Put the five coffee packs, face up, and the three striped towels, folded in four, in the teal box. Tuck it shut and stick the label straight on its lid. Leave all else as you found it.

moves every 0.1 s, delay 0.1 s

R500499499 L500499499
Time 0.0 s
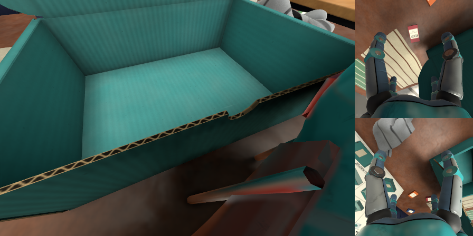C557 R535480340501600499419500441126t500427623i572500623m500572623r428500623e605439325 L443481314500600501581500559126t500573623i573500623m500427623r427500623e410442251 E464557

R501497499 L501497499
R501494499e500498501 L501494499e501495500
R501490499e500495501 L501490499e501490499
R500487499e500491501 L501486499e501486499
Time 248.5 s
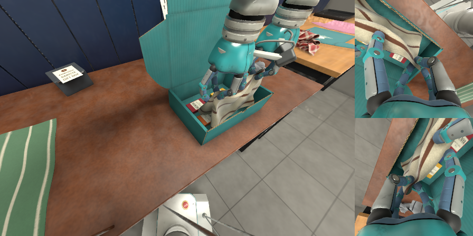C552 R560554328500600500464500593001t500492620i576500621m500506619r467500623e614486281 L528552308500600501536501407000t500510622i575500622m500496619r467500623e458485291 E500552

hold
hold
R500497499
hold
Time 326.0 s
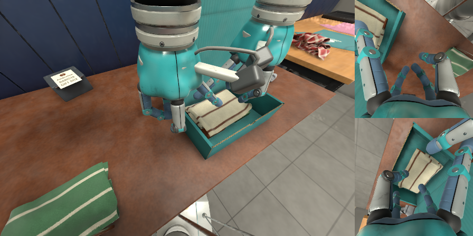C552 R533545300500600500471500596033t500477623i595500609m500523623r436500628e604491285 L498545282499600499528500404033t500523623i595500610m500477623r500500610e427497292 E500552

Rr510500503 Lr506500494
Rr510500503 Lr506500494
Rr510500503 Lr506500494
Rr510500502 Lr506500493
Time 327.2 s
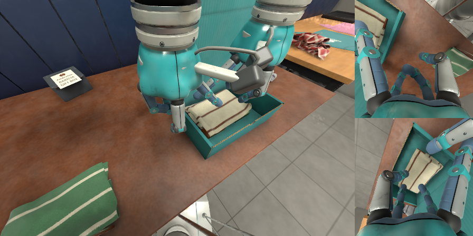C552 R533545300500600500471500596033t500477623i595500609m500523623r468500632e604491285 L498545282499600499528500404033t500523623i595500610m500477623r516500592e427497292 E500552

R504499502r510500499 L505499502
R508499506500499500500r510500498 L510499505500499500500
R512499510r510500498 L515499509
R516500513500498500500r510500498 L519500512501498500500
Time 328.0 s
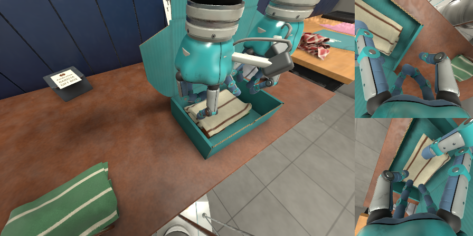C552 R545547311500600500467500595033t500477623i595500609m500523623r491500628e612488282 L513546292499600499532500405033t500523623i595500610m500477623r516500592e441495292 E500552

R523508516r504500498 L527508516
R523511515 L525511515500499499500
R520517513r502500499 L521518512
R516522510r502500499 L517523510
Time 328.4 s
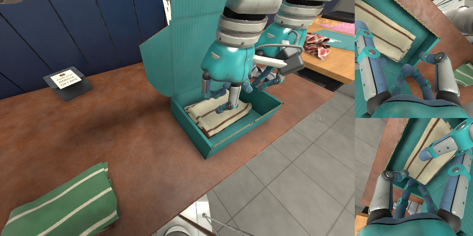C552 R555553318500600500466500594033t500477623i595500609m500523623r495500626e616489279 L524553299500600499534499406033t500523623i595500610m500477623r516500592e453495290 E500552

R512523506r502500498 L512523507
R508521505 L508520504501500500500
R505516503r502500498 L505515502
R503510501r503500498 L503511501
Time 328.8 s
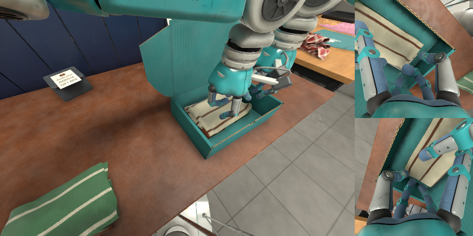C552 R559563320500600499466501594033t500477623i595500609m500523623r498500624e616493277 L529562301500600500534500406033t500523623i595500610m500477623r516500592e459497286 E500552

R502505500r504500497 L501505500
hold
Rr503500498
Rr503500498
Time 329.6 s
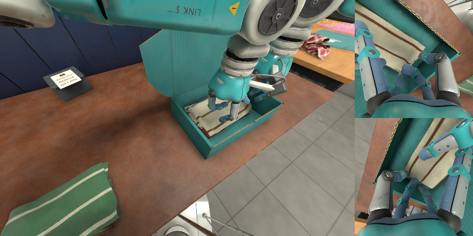C552 R560566320500600500466500594033t500477623i595500609m500523623r504500619e615494277 L529565302500600500534500406033t500523623i595500610m500477623r516500592e459498285 E500552

R500508500r501500498 L500507500e501507496
R499509500r502500498 L500509500
R499510499r502500497 L500511499
R500511499r502500497 L500512499
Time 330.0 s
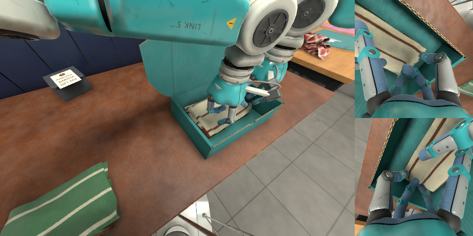C552 R560570320500600500466501594033t500477623i595500609m500523623r506500616e614496277 L529569302500600500534500406033t500523623i595500610m500477623r516500592e460501284 E500552

R501512499r502500497 L500511499
R500511500r502500497 L500506499
R500510500r502500497
R500506499r502500497
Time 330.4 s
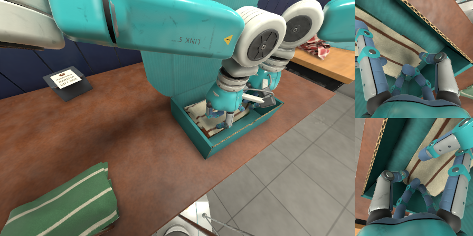C552 R560576320500600499466501594033t500477623i595500609m500523623r509500612e613499276 L529572302500600500534500406033t500523623i595500610m500477623r516500592e461502282 E500552

Rr502500497
Rr502500497
Rr502500497
Rr502500497
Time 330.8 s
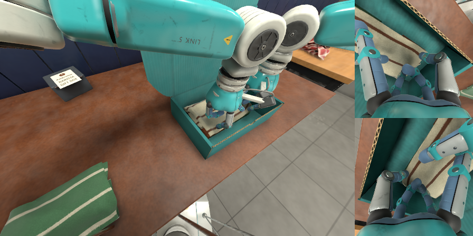C552 R560576320500600500466500594033t500477623i595500609m500523623r511500609e613499276 L529572302500600500534500406033t500523623i595500610m500477623r516500592e461502283 E500552

R500498500r501500497 L500498499
Rr501500497e503500502 Le497504502
Rr501500497e504503502 Le496508504
R500498499r501500497e505506501 L499498500e496510505
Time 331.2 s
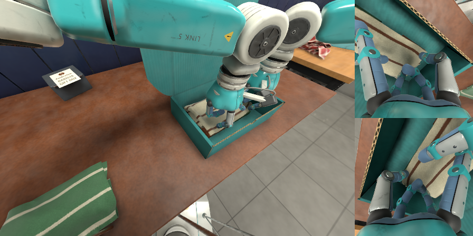C552 R560574320500600500466500594033t500477623i595500609m500523623r513500605e614497277 L529570302500600500534500406033t500523623i595500610m500477623r516500592e460501284 E500552

Rr501500497e505508501 Le496510506
Rr501500497e505509501 Le497510506
R500498499r501500497e505509501 Le497510505
Rr501500497e504508501 Le498510504
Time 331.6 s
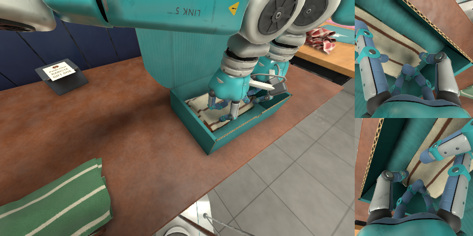C552 R560566320500600500466500594033t500477623i595500609m500523623r514500601e615494277 L529562302500600500534500406033t500523623i595500610m500477623r516500592e459498286 E500552

Rr501500497e503507501 L500499499e498508504
R500499499r501500497e503505500 Le499506503
Rr501500497e502503500 L500500499
Rr501500497 L500499499
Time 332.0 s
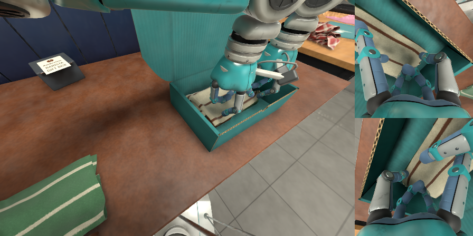C552 R560561320500600500466500594033t500477623i595500609m500523623r515500597e617491277 L529557302500600500534500406033t500523623i595500610m500477623r516500592e458496287 E500552

Rr500500497
Rr500500497
Rr500500497
Rr500500497
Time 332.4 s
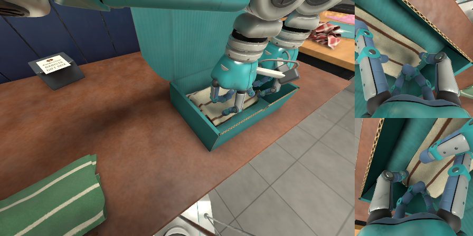C552 R560561320500600500466500594033t500477623i595500609m500523623r516500594e616491278 L529557302500600500534500406033t500523623i595500610m500477623r516500592e458496287 E500552

R500500499 L500501499
R499502500 L500505500
R499504500501499501500 L500509500
R499505500 L499510500
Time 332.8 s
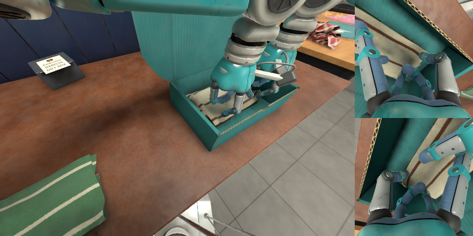C552 R560563320500600500466500594033t500477623i595500609m500523623r516500592e616492277 L529560302500600500534500406033t500523623i595500610m500477623r516500592e459497287 E500552

R500505500 L499509500
R499505500 L500508501
R499503500 L500507501
hold
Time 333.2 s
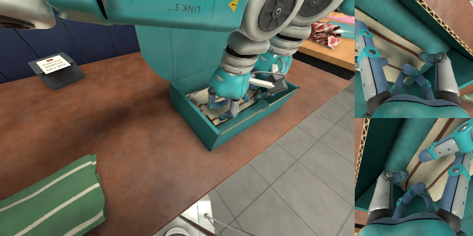C552 R559565321500600500466499594033t500477623i595500609m500523623r516500592e615493277 L529564303500600500534500406033t500523623i595500610m500477623r516500592e459499286 E500552

R500499500
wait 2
R500499499 L499499499
R500500499 L499500499
R500502499 L500501499
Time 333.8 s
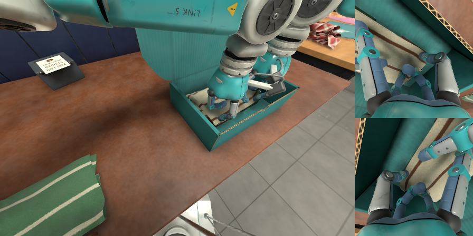C552 R559565321499600500466499594033t500477623i595500609m500523623r516500592e615493277 L528564303500600500534500406033t500523623i595500610m500477623r516500592e459499286 E500552

R500502499 L501502499
R500502499 L500502499
R500502499 L499501499
R500502499 L499501499
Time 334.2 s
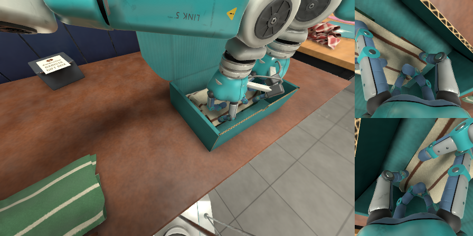C552 R559567321499600500466499594033t500477623i595500609m500523623r516500592e615494277 L529565302500600500534500406033t500523623i595500610m500477623r516500592e459499285 E500552

R500501499 L500501500
R500501500 L500502500
R500502500 L500501499
R500502499
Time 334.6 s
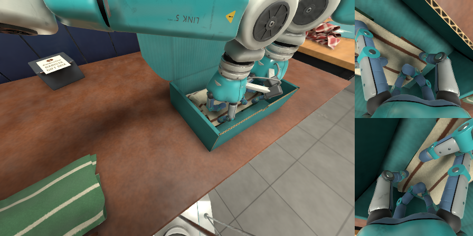C552 R559568321499600500466499594032t500477623i595500609m500523623r516500592e615495277 L529566303500600500534500406032t500523623i595500610m500478622r516500592e459500285 E500552

R500502499 L500501499
hold
hold
Lt500494502m500504501
Lt500493501
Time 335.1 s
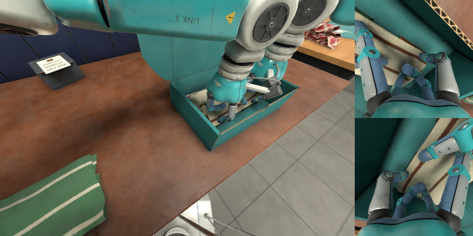C552 R559568321499600500466499594032t500478623i595500609m500523623r516500592e615495277 L529566303500600501534501406031t500522624i595500610m500478623r516500592e459500285 E500552

Lt500493500
Lt500490498m500505500
Lt500489497m500506499
Lt500489497m500506499
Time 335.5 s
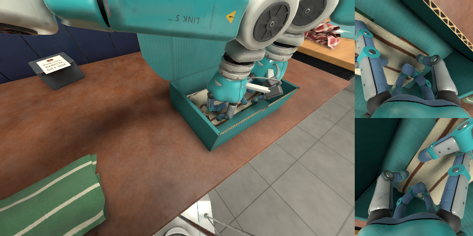C552 R559568321499600500466499594032t500478623i595500609m500523623r516500592e615495277 L529566303500600501534501406016t500511623i595500610m500482623r516500592e459499285 E500552

Lt500489496m500506499
Lt500490496m500506499
Lm500506499
Lm500506498
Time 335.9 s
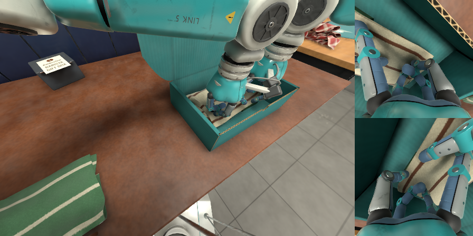C552 R559568321499600500466499594032t500478623i595500609m500523623r516500592e615495277 L529566303500600500534501406000t500499619i595500610m500488622r516500592e459500285 E500552

Lm500506498
Lm500506498
Rt500506501m500496501 Lm500506498
Rt500507500 Lt500497497m500506498
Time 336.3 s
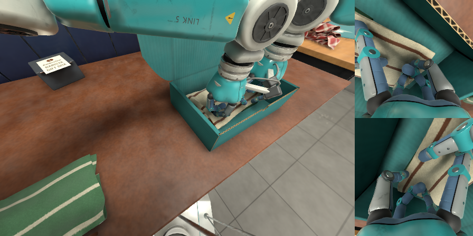C552 R559568321499600500466499594031t500479623i595500609m500523623r516500592e615495277 L529566303500600500534500406000t500500619i595500610m500490621r516500592e459500285 E500552

Rt500507500m500496500 Lt500498498m500506498
Rt500508499m500494499 Lm500507498
Rt500508499m500493499 Lt500497497m500507497
Rt500509498 Lm500507497
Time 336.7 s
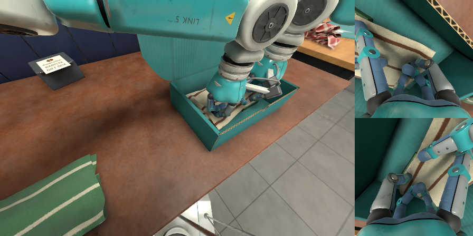C552 R559568321499600501465499594020t500489623i595500609m500522624r516500592e615495277 L529566303500600500534500406000t500501619i595500610m500491621r516500592e459500285 E500552

Rt500510496m500493498 Lm500507496
Rt500511496m500492498 Lt500496497
Rt500509496
Lt500495496m500507497
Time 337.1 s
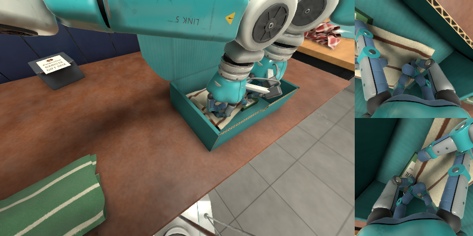C552 R559568321499600501465499594011t500498620i595500609m500523625r516500592e615495277 L529566303500600500534500406000t500501619i595500610m500492621r516500592e459500285 E500552

hold
hold
Lt500495496
hold
